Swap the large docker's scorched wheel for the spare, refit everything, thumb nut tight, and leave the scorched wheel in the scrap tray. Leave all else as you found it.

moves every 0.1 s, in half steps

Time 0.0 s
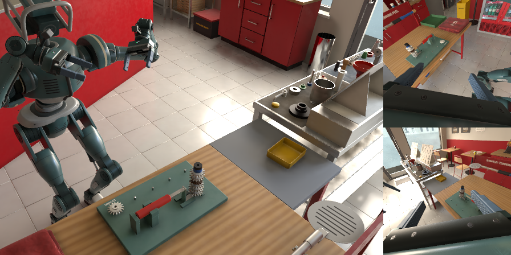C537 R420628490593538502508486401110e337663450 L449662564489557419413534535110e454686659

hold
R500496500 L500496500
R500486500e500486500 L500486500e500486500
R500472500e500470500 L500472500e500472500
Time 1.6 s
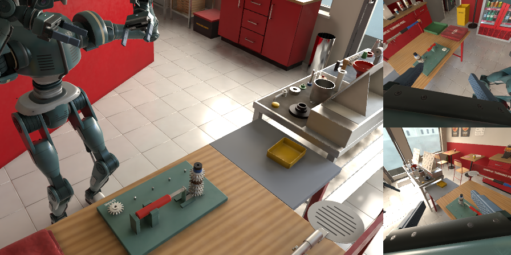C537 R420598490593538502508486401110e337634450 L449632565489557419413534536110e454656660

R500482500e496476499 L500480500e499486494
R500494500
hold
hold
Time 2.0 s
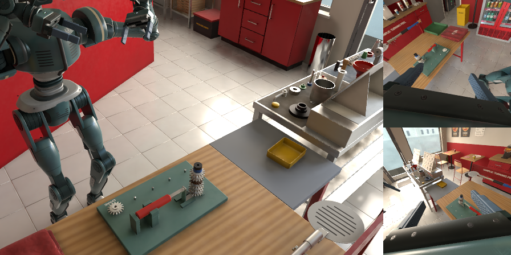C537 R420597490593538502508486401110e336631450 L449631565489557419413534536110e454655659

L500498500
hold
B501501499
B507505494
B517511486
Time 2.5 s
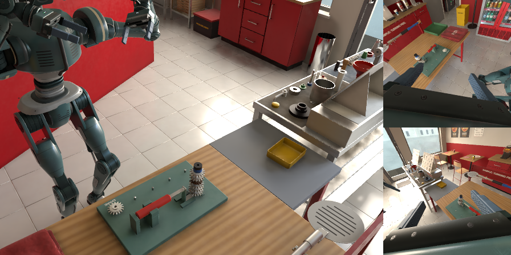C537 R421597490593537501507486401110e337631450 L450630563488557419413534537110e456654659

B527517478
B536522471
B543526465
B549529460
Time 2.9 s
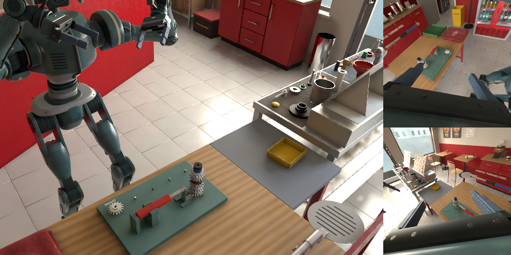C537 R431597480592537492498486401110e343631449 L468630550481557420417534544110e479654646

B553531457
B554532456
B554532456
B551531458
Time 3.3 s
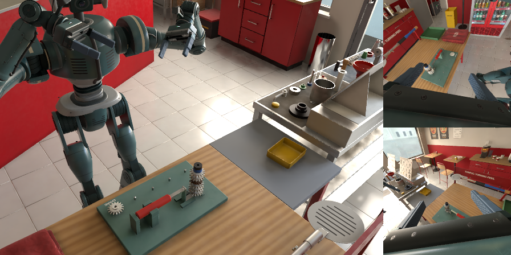C537 R445597464591538480484486402110e353631445 L491630529470557424424534555110e514654623

B546528462
B541524466
B534520472
B525515479
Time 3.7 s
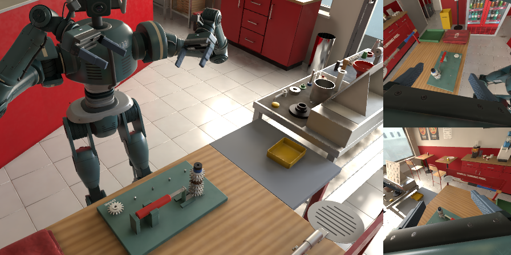C537 R453597451588538472475486404110e360631441 L505631512463557427430534563110e539654601

B514510488
B505504496
hold
hold
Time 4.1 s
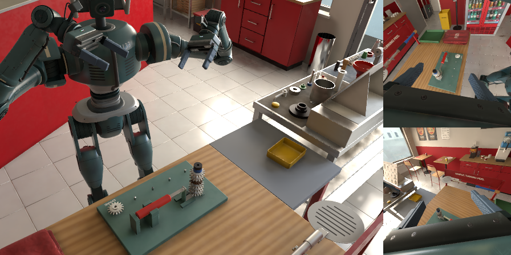C537 R454597450588537470474486405110e362631441 L506630510462557427430534563110e544654597

hold
hold
hold
hold
L500502498500502500460
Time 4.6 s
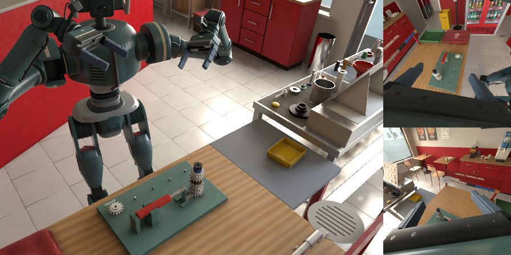C537 R454597450588538470474486405110e362631441 L506630510462557427430534563110e544654597

L499508494506514497460
L500516490511528494460e511478484
L501526484515540491460e515492448
L500532478516550489466e516508414
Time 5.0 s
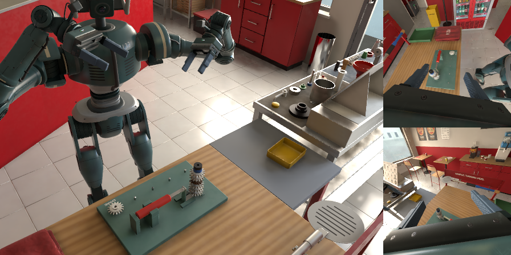C537 R454597450588538470474486405110e362631441 L506634507451564441446531578081e546652592

L500542469518556486500e512516390
L502556457519562480500e504512379
L506566446516566477500e500488390
L507570442514566475500e496472405
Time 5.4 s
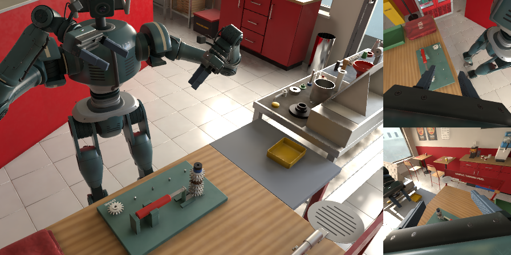C537 R454597450588538470474486405110e362631441 L506645498441577476492524597056e547653567

L511570441509564472500e492466412
L513570439503566471500e486464417
L515570436499564472500e483456422
L516570434497564472500e478458425
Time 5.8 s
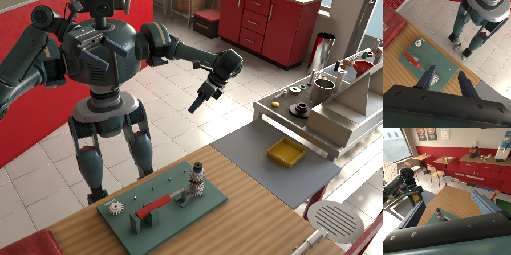C537 R454597450588538470474486405110e362631441 L509660485454589507544515588056e545645549

L516570432493564471500e475454433
L515570430487564472500e472458438
L518570432483562475500e474466446
L516574432479562477500e473486456
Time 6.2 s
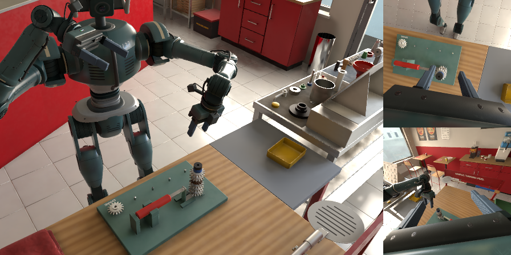C537 R454597450588537470474486405110e362631441 L512675470480596518583507555056e538636534

L515576438476562480500
L511570451474562482500
L508564466475556486500
L503552481480544492500
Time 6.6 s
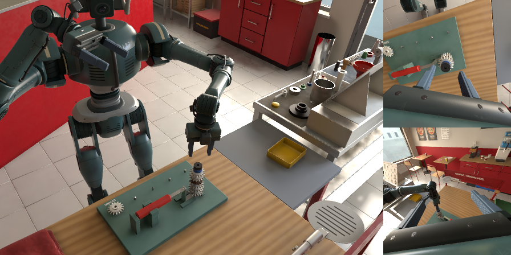C537 R454597450588538470474486405110e362631441 L515690460498600506599501512056e536639530

L500536492485530497500
L500522498
L500512500
L500508500
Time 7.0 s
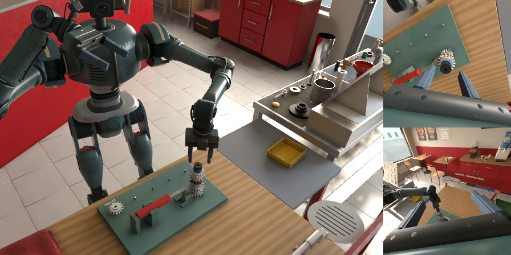C537 R454597450588538470474486405110e362631441 L515696459500600500600500498056e537641532

hold
hold
L500500500
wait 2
L498510498500482500487
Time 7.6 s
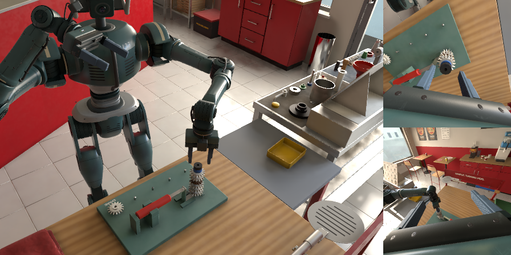C537 R454597450588538470474486405110e362631441 L515696459500600500600500498056e537642532

L495518497500464500500
L495524497500456500500
L496522499500456500500
L498518500500466500500
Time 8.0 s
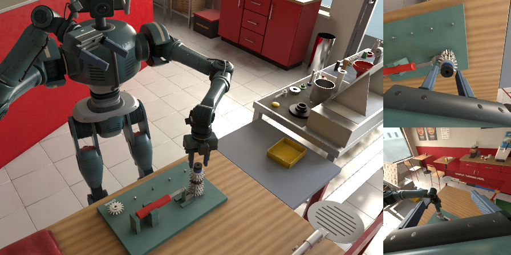C537 R454597450588538470474486405110e362631441 L514701458500600500596500528043e536644531

L500510500500480500479
L500504500500488502500
L500500500500494502500
L500500500500496500500
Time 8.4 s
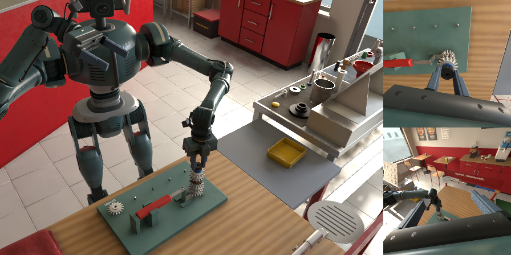C537 R454597450588538470474486405110e362631441 L514702458500600500592500538029e536645531

L500500500500488500500
L500500500500448502500
L500500500502406502490
L500500500502388502500
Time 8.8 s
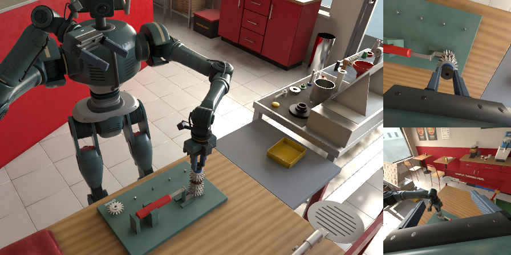C537 R454597450588538470474486405110e362631441 L514702458501600500572500569028e536645531

L500500500500382502500
L500500500500382502500
L500500500501384504500
L500500500501384504500
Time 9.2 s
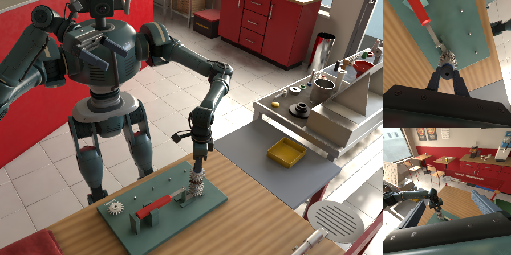C537 R454597450588538470474486405110e362631441 L514702458501600500493500600028e536646531

L500500500500382502500
L500500500500384502500
L500500500500382502500
L500500500500382502500
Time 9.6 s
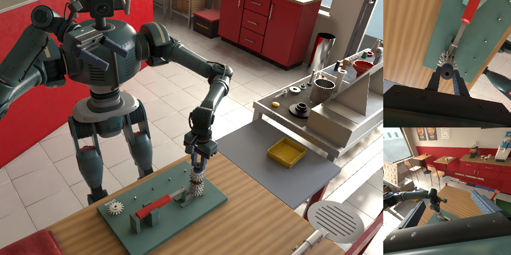C537 R454597450588538470474486405110e362631441 L514702458501600500418500557028e535648531

L500500500500384502500
L500500500500384502500
L500500500500384502500
L498500500501382504500
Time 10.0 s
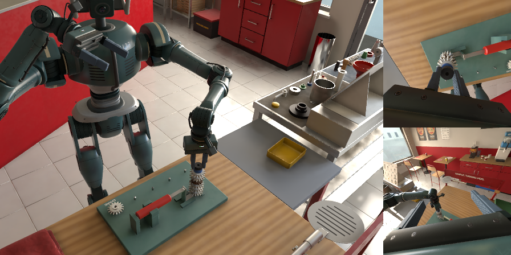C537 R454597450588538470474486405110e362631441 L514702458501600500403501474028e535649531

L498500500501382504500
L500500500501384504500
L500500500500382502500
L500500500498384502500
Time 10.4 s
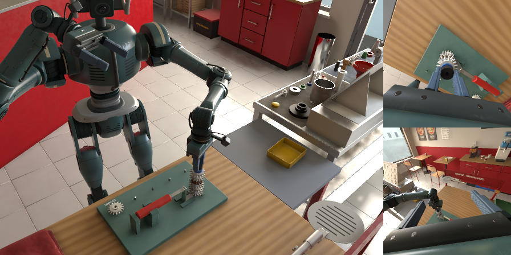C537 R454597450588538470474486405110e362631441 L514702458501600501459501409028e534651531

L500500500498382502500
L500500500498382502500
L500500500500382502500
L502500500500382502500
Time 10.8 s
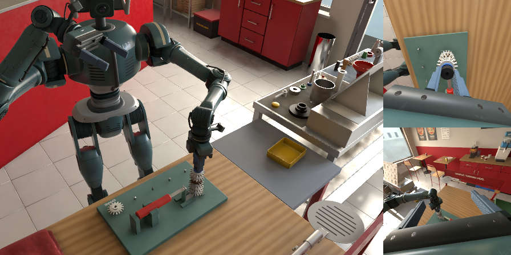C537 R454597450588538470474486405110e362631441 L514702458501600501545500411028e534654531

L502500500498392502500
L500500500498434502500
L502500500500476500500
L500502500500496500500
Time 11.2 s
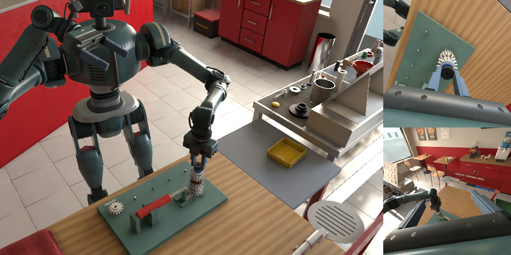C537 R454597450588538470474486405110e362631441 L514702458500600500584500445028e533655531

hold
L502500500498502500510
L502500500500506500500
L500500500500518500500
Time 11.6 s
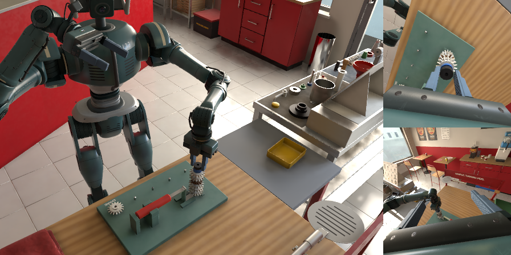C537 R454597450588538470474486405110e362631441 L514702458501600500582500443038e534655531

L498500500498556500500
L500500500498596500500
L500500500500614498500
L500500498500618498500
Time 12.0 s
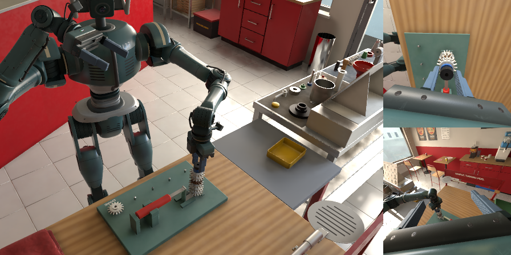C537 R454597450588538470474486405110e362631441 L514702458500600500535500406038e534653531

L500500500498618500500
L500500500498618500500
L500500500498618498500
L500498498498616498500
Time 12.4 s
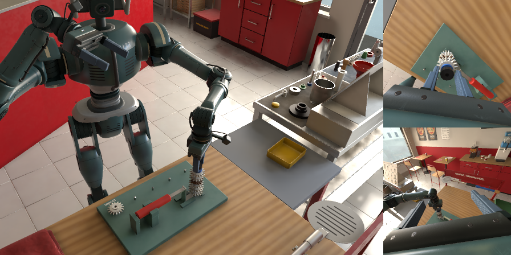C537 R454597450588538470474486405110e362631441 L514702458500600500449500414038e535651531

L500500500500616498500
L500500500500616498500
L498500500498618498500
L500500500498618498500
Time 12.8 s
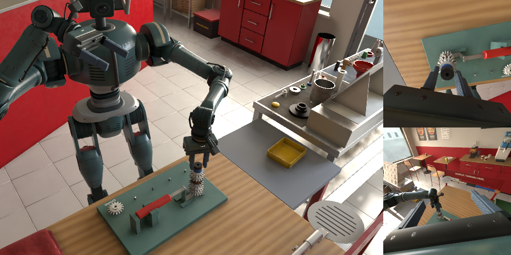C537 R454597450588538470474486405110e362631441 L514702458500600500401500485038e535649531

L500500500498616498500
L500500500500618498500
L500500500500618498500
L500498500500618500500
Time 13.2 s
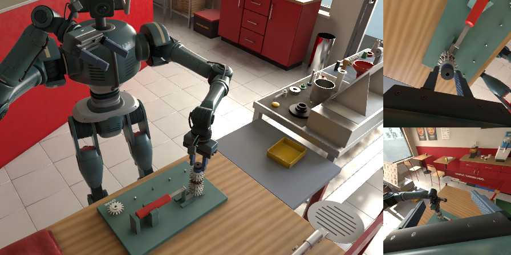C537 R454597450588538470474486405110e362631441 L514702458501600500426500568038e535648531

L500500500500616500500
L500502500498616498500
L500500500498616498500
L500498500498618498500
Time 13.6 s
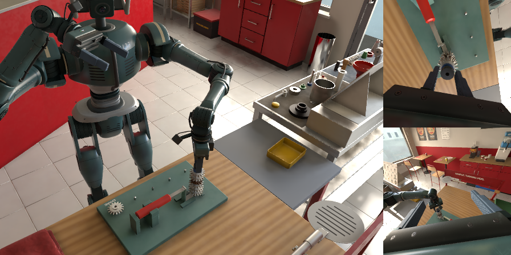C537 R454597450588538470474486405110e362631441 L514702458500600500505500600038e536646531

L500500500500618498500
L500500500500618498500
L500500500500618500500
L500500500500610500487
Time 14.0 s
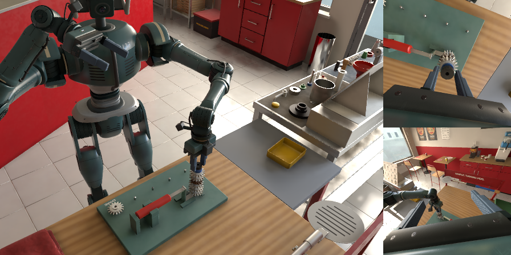C537 R454597450588538470474486405110e362631441 L514702458500600500580500559038e536645531

L500500500498570500500
L500500500498518500500
L500500500500456500500
L500500500502406500500
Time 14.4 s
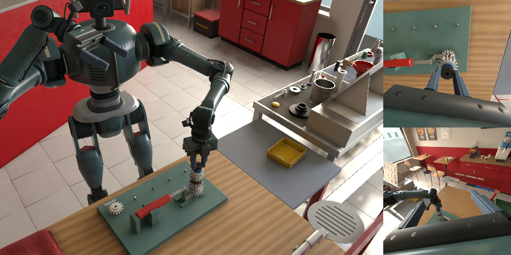C537 R454597450588538470474486405110e362631441 L514702458500600500589500545029e536645531

L500500500502384502495
L500500500502380502500
L500500500500380502500
L500500500500382502500
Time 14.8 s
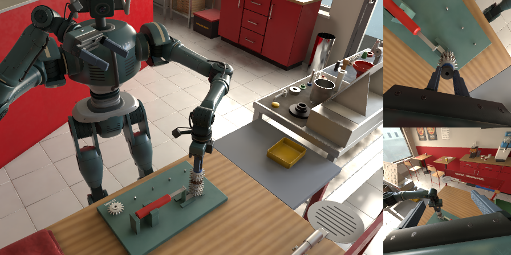C537 R454597450588538470474486405110e362631441 L514702458500600500522500598029e536646531

L500500500500380502500
L500500500500382502500
L498500500500382502500
L500500500500382502500
